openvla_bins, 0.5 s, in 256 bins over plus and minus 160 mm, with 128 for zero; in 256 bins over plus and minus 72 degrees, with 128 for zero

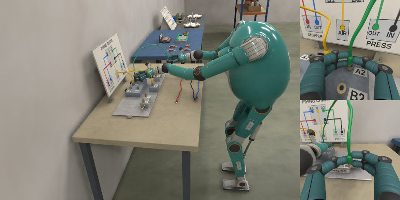R 124 -294 1825, -97 14 21, 12 -48 87, 6, tips 0 -13 130, 12 10 131, -12 10 131. L -113 -162 1732, -96 27 9, -4 -46 89, 5, tips 0 12 129, 12 -8 131, -12 -12 131. Base. Camera 1604, -8 -88 -48

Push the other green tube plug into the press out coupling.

128 128 128 128 128 128 0 128 128 128 128 128 128 128 128 128 128 115 121 128 127 130 0 128 128 128 128 128 128 128 128 128 128 128 128
